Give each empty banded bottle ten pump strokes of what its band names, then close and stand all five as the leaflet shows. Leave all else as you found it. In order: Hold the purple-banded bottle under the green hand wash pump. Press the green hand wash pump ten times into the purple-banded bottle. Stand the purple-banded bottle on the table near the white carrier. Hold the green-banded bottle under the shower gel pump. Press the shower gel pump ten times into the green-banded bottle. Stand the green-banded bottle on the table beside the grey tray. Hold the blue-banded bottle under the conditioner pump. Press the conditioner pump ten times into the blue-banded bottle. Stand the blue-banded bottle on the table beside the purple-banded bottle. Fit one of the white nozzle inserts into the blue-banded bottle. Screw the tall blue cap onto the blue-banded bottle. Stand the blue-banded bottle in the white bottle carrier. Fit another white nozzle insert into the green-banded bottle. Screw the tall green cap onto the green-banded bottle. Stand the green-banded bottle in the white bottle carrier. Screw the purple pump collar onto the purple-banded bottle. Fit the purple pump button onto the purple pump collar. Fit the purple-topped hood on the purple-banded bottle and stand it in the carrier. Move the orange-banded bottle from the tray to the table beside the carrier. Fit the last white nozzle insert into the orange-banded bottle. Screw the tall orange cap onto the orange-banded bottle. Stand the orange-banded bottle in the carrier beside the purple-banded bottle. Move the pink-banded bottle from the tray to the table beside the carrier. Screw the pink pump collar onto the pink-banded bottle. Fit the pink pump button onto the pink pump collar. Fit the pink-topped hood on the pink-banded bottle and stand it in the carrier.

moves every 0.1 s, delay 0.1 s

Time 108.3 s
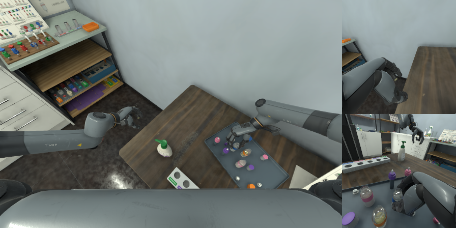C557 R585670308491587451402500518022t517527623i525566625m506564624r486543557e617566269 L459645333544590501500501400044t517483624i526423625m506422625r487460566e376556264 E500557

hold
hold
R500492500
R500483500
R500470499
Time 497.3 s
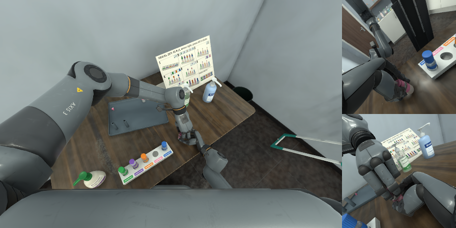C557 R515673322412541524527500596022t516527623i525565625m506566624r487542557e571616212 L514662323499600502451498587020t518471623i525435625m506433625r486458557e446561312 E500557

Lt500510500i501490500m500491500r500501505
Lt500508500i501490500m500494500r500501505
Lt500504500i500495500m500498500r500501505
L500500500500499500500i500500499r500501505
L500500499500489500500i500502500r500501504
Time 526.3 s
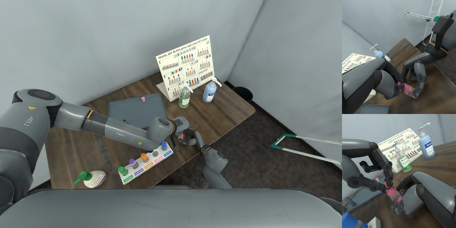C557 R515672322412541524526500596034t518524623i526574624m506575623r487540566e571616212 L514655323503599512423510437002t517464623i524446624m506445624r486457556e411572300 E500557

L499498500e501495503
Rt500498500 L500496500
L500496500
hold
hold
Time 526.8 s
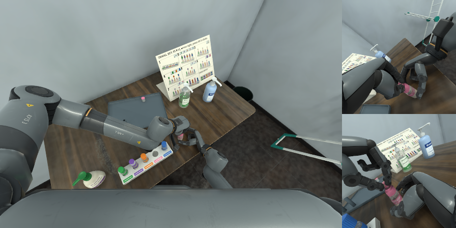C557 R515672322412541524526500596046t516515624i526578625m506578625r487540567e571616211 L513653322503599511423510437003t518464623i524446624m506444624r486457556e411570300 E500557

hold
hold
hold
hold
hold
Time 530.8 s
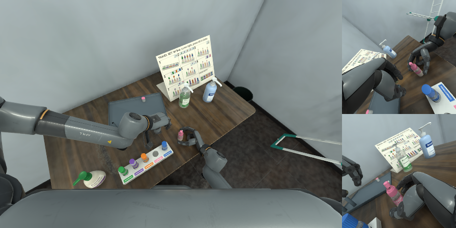C557 R514672322412541524526500596054t517511624i527582625m506581625r487540567e571616212 L489646322503599512423510437022t517472624i525434625m506434624r487460566e391558288 E500557

R532492494
R544490493
R554493495 L500500500
R562495499
R565497500e526487502
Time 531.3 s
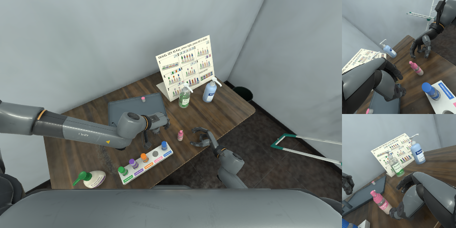C557 R534668319412541524527500596054t517511623i527582625m506582625r487540567e584610208 L488646322503599511423510437022t517472624i525434625m506434624r487460566e390558288 E500557

R565497500e523488504
R561497500e521488506
R556496501e519490508
R540497501
R525499500
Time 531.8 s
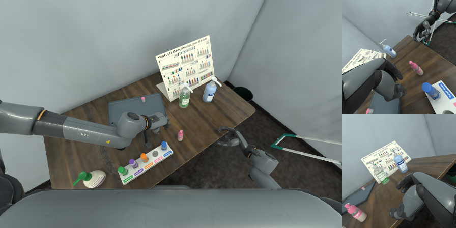C557 R568666319412541524526500596054t517511623i527582625m506582625r487540567e596603210 L488646322503599511423510437022t517472624i525434625m506434624r487460566e390558288 E500557

R511500500
hold
hold
hold
hold
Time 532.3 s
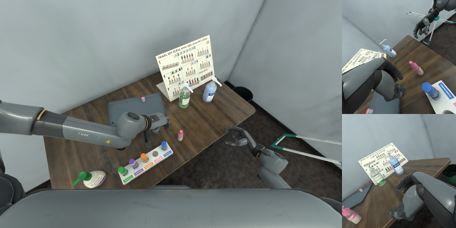C557 R575666319412541524527500596054t517511623i527582625m506582625r487540567e599602211 L488646322503599511423510437022t517472624i525434625m506434624r487460566e390558288 E500557

B506500500
B520500500
B535500499
B546500498
B553500498
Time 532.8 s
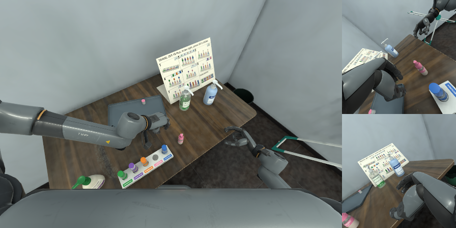C556 R575665320412541525527499596054t517511623i527582625m506582625r487540567e599602214 L488645323503599512423510437022t517472624i525434625m506434624r487460566e390558290 E500557

B553500498
B548500498
B536500499
B522500500
hold
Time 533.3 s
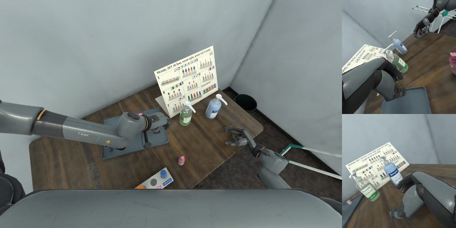C557 R575666318412541524527500596054t517511623i527582625m506582625r487540567e599602210 L488646322503599511423509437022t517472624i525434625m506434624r487460566e390558286 E500557

hold
hold
hold
hold
hold
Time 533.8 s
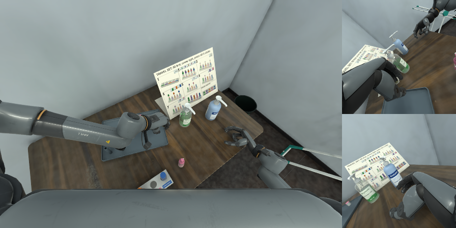C556 R575666319412541524527500596054t517511623i527582625m506582625r487540567e599602212 L488646323503599512423510437022t517472624i525434625m506434624r487460566e390558288 E500557

hold
hold
hold
hold
hold
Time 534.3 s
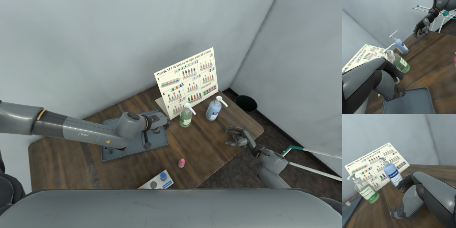C557 R575666319412541524527500596054t517511623i527582625m506582625r487540567e599602212 L488646322503599511423510437022t517472624i525434625m506434624r487460566e390558288 E500557

L495502505500502500500t500504500i500496500m500496501
L489505511499504500500t500506500i501494500m500494501
L480509520498508501500m500495500
L472513529497512502500
L465517537497514502500
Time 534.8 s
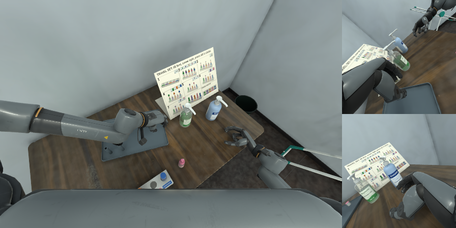C557 R575666319412541524527500596054t517511623i527582625m506582625r487540567e599602212 L484648327503599510419508443032t517477624i526428625m506429625r487460566e389555288 E500557

L461518541497515501500
L460517542496516501500
L461516541496516502500
L464516538497515502500e522507518
L469514533498513502500e521516516
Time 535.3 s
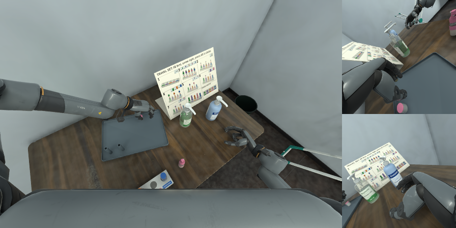C557 R575666319412541524527500596054t517511623i527582625m506582625r487540567e599602211 L463658349502600503405503469034t517478624i526428625m506428625r487460566e397549296 E500557

L477510523498509501500
L487505514499505501500
L493503506
hold
L500500500500500500500
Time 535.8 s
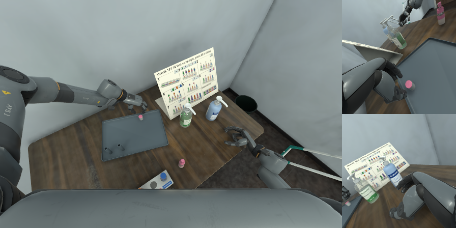C557 R575666319412541524527500596054t517511623i527582625m506582625r487540567e599602211 L452663360500600500401500483034t517478624i526428625m506428625r487460566e405555301 E500557

hold
hold
hold
hold
hold
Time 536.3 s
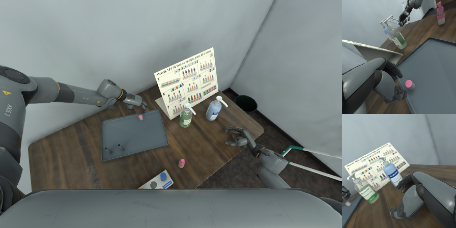C557 R575666319412541524527500596054t517511623i527582625m506582625r487540567e599602211 L452663360500600500401500484034t517478624i526428625m506428625r487460566e405555301 E500557

L502503494
L503508489
L503513489
L502517493
L501516497
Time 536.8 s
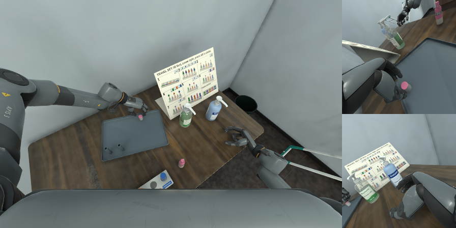C557 R575666319412541524527500596054t517511623i527582625m506582625r487540567e599602211 L453666357500600500401500483034t517478624i526428625m506428625r487460566e404557300 E500557

L500512499
L500506500
hold
hold
Lt500495500i500504500m500503500
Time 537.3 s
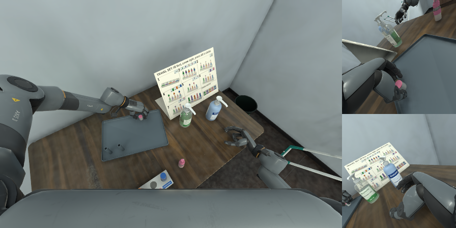C557 R575666319412541524527500596054t517511623i527582625m506582625r487540567e599602211 L453672356500600500401500483034t517478624i526428625m506428625r487460566e405561300 E500557

Lt500493500i499507500m500505500
Lt500493500m500505500
Lt500495500i499507500m500505500
Lt500495500i499507500m500505500
Lt500495500i499507500m500505500
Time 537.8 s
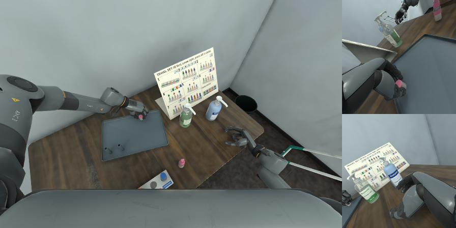C557 R575666319412541524527500596054t517511623i527582625m506582625r487540567e599602211 L453672356500600500401500483020t517471624i525435625m506433625r487460566e405561300 E500557

Lt500498499i500503499m500501499
Lt501489497i500505498m500504498r500500499
Lt502480493i499509496m500508496r500500497
Lt503475491i499512496m500510496
L500500500m500511496r500500497
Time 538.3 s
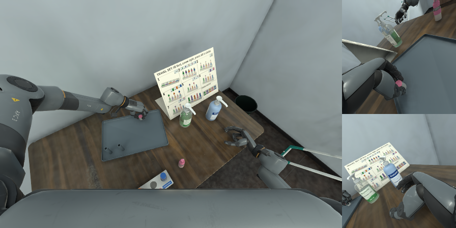C557 R575666319412541524527500596054t517511623i527582625m506582625r487540567e599602211 L453672356500600500401500483015t517469624i525439625m506436624r487460565e405561300 E500557

Lt502484495i499508497m500508497r500500497
Lt502485495r500500497
Lr500500497
Lr500500497
hold
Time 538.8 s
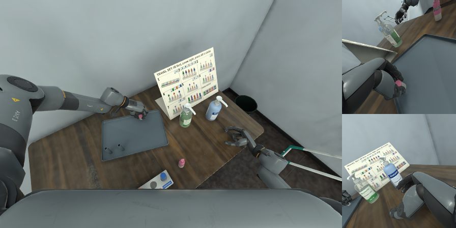C557 R575666319412541524527500596054t517511623i527582625m506582625r487540567e599602211 L453672356500600500401500483014t517468623i525440624m506435624r487460560e405561300 E500557

hold
Lr500499499
hold
hold
Lr500499499
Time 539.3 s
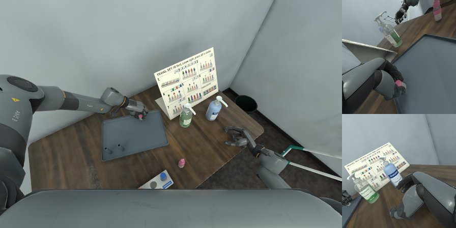C557 R575666319412541524527500596054t517511623i527582625m506582625r487540567e599602211 L453672356500600500401500483014t517468623i525440624m506435624r487459558e405561300 E500557

hold
hold
L500496500
L500490500
L500480500
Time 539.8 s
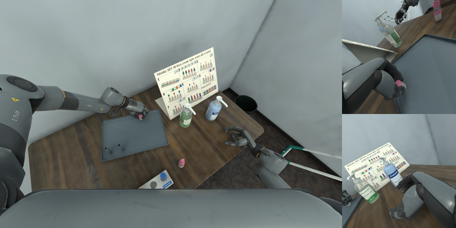C557 R575666319412541524527500596054t517511623i527582625m506582625r487540567e599602211 L453671356500600500401500483014t517468623i525440624m506435624r487458557e405560300 E500557

L499470500
L500469500
L500478500t502483495r500499499
L500488500t502485495i499507498
hold
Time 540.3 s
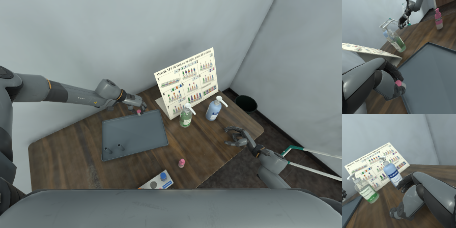C557 R575666319412541524527500596054t517511623i527582625m506582625r487540567e598602212 L453658356500600500401500483014t517468623i525440624m506435624r487458557e401550299 E500557

hold
hold
hold
B497500500
B487500500
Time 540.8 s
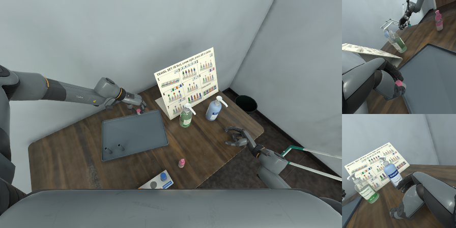C557 R575666319412541524527500596054t517511623i527582625m506582625r487540567e599602211 L453657356500600500401500483014t517468623i525439625m506435624r486457556e401549299 E500557

B473500500
B460500500
B449500500
B443500500
B442500500
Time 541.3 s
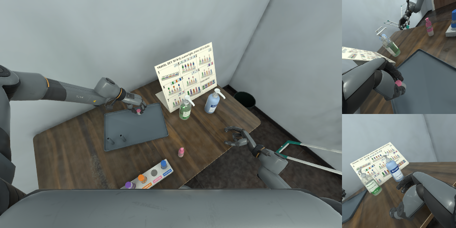C557 R575666319412541524526500596054t517511623i527582625m506582625r487540567e599602211 L453657356500600500401500484014t517468623i525439625m506435624r486457556e401549298 E500557

B444500500
B449500500
B457500500
B470500500
B484500500
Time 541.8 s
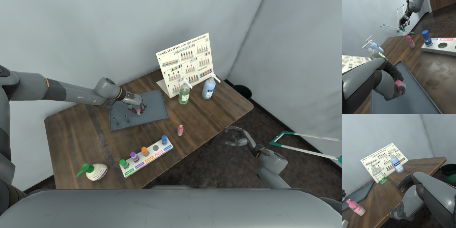C556 R575666319412541524527500596054t517511623i527582625m506582625r487540567e599602212 L453657357500600500401500483014t517468623i525439625m506435624r486457556e401549300 E500557

hold
hold
hold
hold
hold
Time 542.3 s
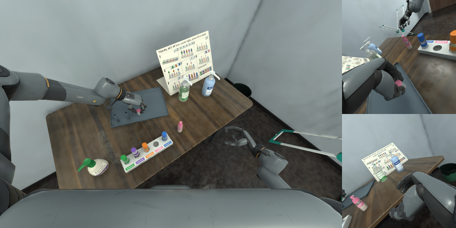C557 R575666318412541524527500596054t517511623i527582625m506582625r487540567e599602210 L453657356500600500401500483014t517468623i525439625m506435624r486457556e401549298 E500557

hold
hold
hold
hold
R493500501m500501500 L508498497500499500500
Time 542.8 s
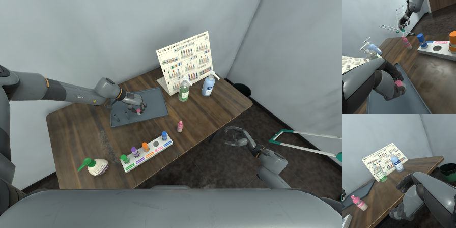C557 R575666319412541524527500596054t517511623i527582625m506582625r487540567e599602211 L453657356500600500401500483014t517468623i525439625m506435624r486457556e401549299 E500557

R485500504t500496500i500504500m500504500 L518495493500497500500
R472500508m500504500 L533492489500495500500
R459501512 L547489486500492500500
R450501515 L557487483500491500500t503484495i499508497m500509496
R446501515 L560486481500491500500t503481494i499509497m500510496
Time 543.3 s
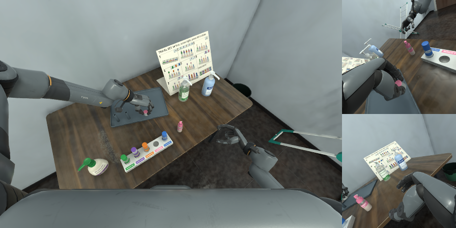C557 R563666323412541524526500596061t517508623i527586625m506585625r487540567e596605213 L467654352500600500403500476014t517468623i525439625m506435624r486457556e403545300 E500557

R445500516 L560485480501490500500t503479493i499510496m500511495
R446501515 L560485481501490500500t503478492i499511496m500512495
R454502513 L558486482500491500500
R463502511e481512509 L553488483500492500500
R475503507e484509507 L539492487500493500500
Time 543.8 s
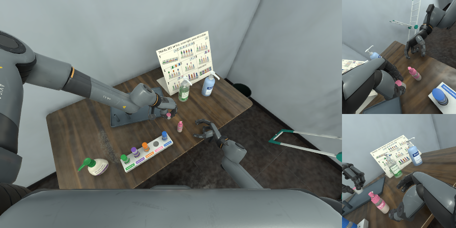C557 R534667331412541524526500596062t517507623i527586625m506586625r487540567e586613219 L500646341500600500409500458014t517468623i525440624m506436624r486457556e417539308 E500557

R484504504 L524497492500496499500
R492503502 L512505496501498499500t502481494i499509497m500510496
L503511499501498500500t502485496i500507498m500508497
R500500500 L500508500
Lt502485495
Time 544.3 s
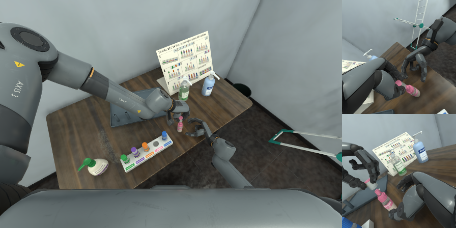C557 R526668334412541524527500596062t517507623i527586625m506586625r487540567e581615221 L513646337500600500413500451014t517468623i525440624m506436624r486457556e425541311 E500557

hold
hold
hold
hold
hold
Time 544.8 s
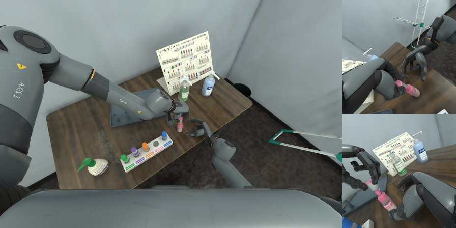C557 R525668334412541524527500596062t517507623i527586625m506586625r487540567e580615221 L513647337500600500413500451014t517468623i525440625m506436624r486457556e425541311 E500557

hold
hold
L501501498500500499500
L502503497500500498500
L501505497
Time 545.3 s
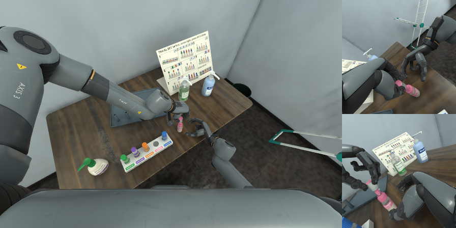C557 R525668334412541524527500596062t517507623i527586625m506586625r487540567e580615221 L513647337500600500413500451014t517468623i525440625m506436624r486457556e424542310 E500557

L500508498
L500509499
L500509499
L500510499
L500509500
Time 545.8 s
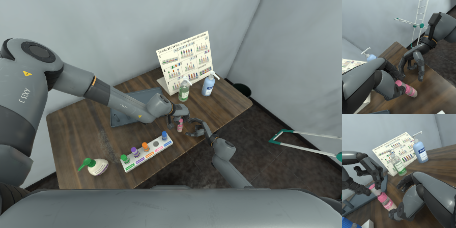C557 R525668334412541524527500596062t517507623i527586625m506586625r487540567e580615221 L513651336501600500413501451014t517468623i525440625m506436624r486457556e423547310 E500557

L500506500
hold
Lt501484495m500509497
Lt502481494i499509497m500510496
L499501500t502479493i499510497m500511496
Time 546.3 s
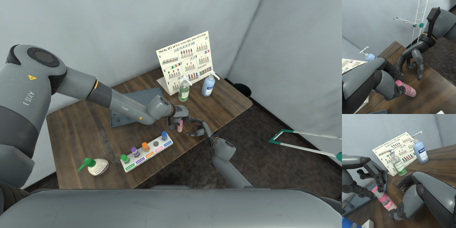C557 R526668334412541524526500596062t517507623i527586625m506586625r487540567e581615221 L513654336502600500413502451014t517468623i525440625m506436624r486457556e423550310 E500557

L499503500t502478492m500512495
L500506500
L500509500
L499511500499500500500
L498511500
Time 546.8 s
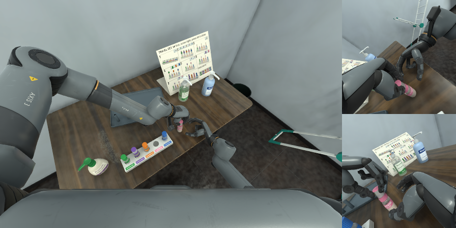C557 R526668334412541524526500596062t517507623i527586625m506586625r487540567e581615222 L514654336502600501413502451013t517468623i525440624m506436624r486457556e423551310 E500557

hold
L498504500t501481493i500504498m500514495
L498500500
L499496501
L499493501
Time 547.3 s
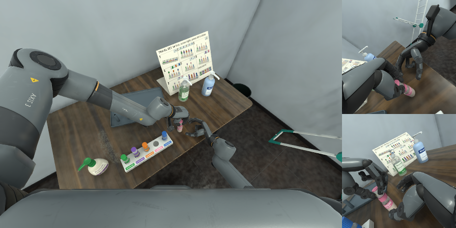C557 R526668334412541524527500596062t517507623i527586625m506586625r487540567e580615221 L513655336502600500413502451011t518466623i524444623m506435624r486457556e423552310 E500557

L500493500
hold
L500499500
hold
hold
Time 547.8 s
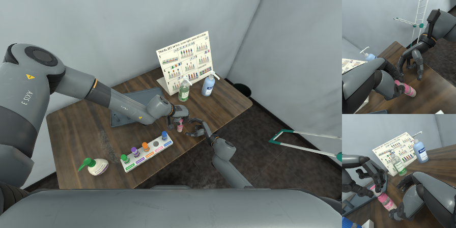C557 R526668334412541524526500596062t517507623i527586625m506586625r487540567e581615221 L513653336502600500413501451011t518466623i524444623m506434624r486457556e423549310 E500557

hold
hold
hold
L500495500
L500491500
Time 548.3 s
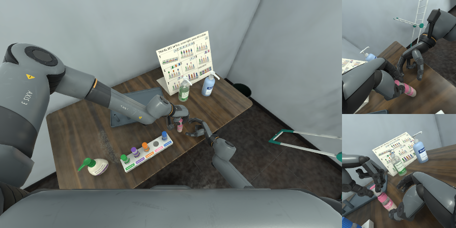C557 R526668334412541524526500596062t517507623i527586625m506586625r487540567e581615221 L513653336502600500413501451011t518466623i524444623m506434624r486457556e423549310 E500557

L500488500
L500486499
L500485500
L500487500
Lt500481493i500504499m500515493
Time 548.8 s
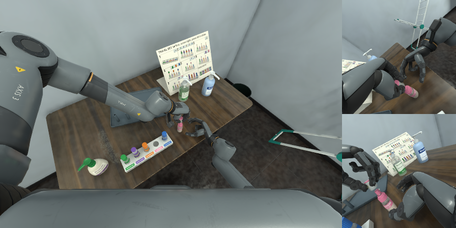C557 R526668334412541524526500596062t517507623i527586625m506586625r487540567e581615221 L513646335502600500413502451011t518466623i524444623m506434624r486457556e422543310 E500557

L500500500
L500505500
L500507500
hold
hold
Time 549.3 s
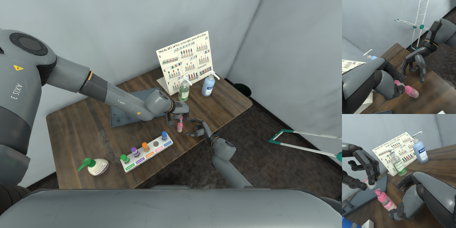C557 R526668334412541524527500596062t517507623i527586625m506586625r487540567e581615221 L513646336502600500413501451011t517466623i524444624m506434624r486457556e423543310 E500557

L500500500
hold
hold
hold
hold
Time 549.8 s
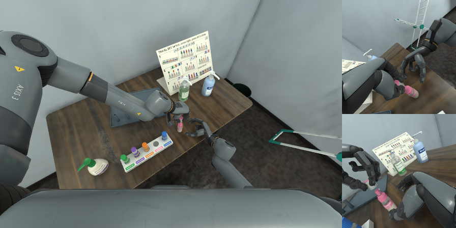C557 R526668334412541524527500596062t517507623i527586625m506586625r487540567e581615221 L513647336502600500413501451011t517466623i524444624m506434624r486457556e422543310 E500557

hold
hold
hold
L501502499502500500500
L501504498504500500500
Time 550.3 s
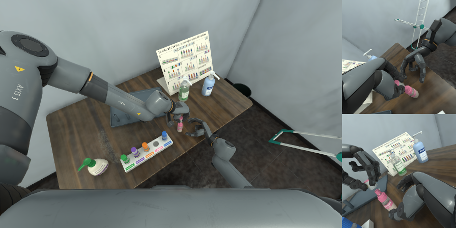C557 R526668334412541524526500596062t517507623i527586625m506586625r487540567e581615221 L513647336502600500413501451011t517466623i524444624m506434624r486457556e422543310 E500557

L501505497505500500500e498508499
L501506497505500500500e498510499
L501508499
L500510499501500500500
L500509500
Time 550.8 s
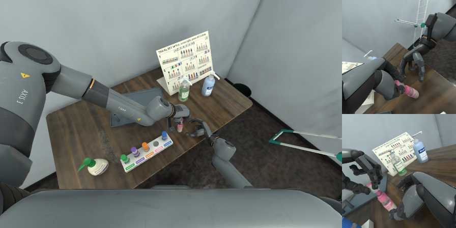C557 R526668334412541524527500596062t517507623i527586625m506586625r487540567e581615221 L514650335502600507413505451011t517466623i524444624m506434624r486457556e421548310 E500557

L499509499
L499509499
L500508500
L500505500
hold
